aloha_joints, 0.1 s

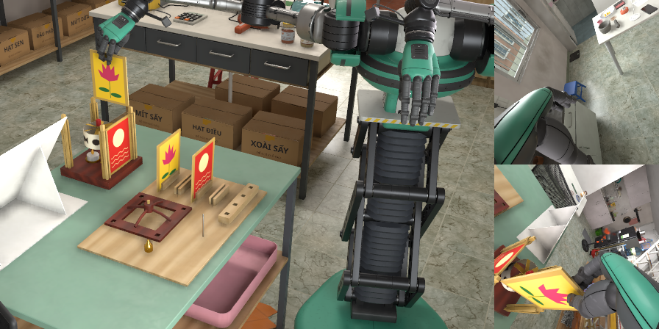R joints 95 129 -82 55 105 -57 -67, -1 -890 346, -9 -40 -91, 93 -36 7, 0, tips 15 38 124, 24 52 126, 6 54 125, -10 42 57, -22 41 52. L joints 117 8 -88 81 -101 89 -106, 488 -92 483, 0 0 -100, -100 0 0, 96, tips 15 12 123, 21 -106 124, 4 -106 125, -13 -107 122, -28 -104 102. Torso joints 364. Base. Camera 1775 -303 1056, -86 -8 -50, -11 99 3
[2.040, 0.132, -1.530, 1.420, -1.767, 1.555, -1.855, 1.00, 0.015, 0.012, 0.123, 0.021, -0.106, 0.124, 0.004, -0.106, 0.125, -0.013, -0.107, 0.122, -0.028, -0.104, 0.102, 1.656, 2.257, -1.424, 0.965, 1.838, -0.992, -1.164, 0.00, 0.015, 0.038, 0.124, 0.024, 0.052, 0.126, 0.006, 0.054, 0.125, -0.010, 0.042, 0.057, -0.022, 0.041, 0.052, 0.364, 0.000, 0.000, 0.000]

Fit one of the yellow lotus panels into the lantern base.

[2.040, 0.132, -1.529, 1.421, -1.767, 1.555, -1.855, 1.00, 0.015, 0.012, 0.123, 0.021, -0.106, 0.124, 0.004, -0.106, 0.125, -0.013, -0.107, 0.122, -0.028, -0.104, 0.102, 1.696, 2.263, -1.471, 0.969, 1.836, -0.967, -1.178, 0.00, 0.016, 0.046, 0.122, 0.023, 0.047, 0.124, 0.006, 0.050, 0.123, -0.011, 0.042, 0.057, -0.021, 0.041, 0.052, 0.364, 0.000, 0.000, 0.000]
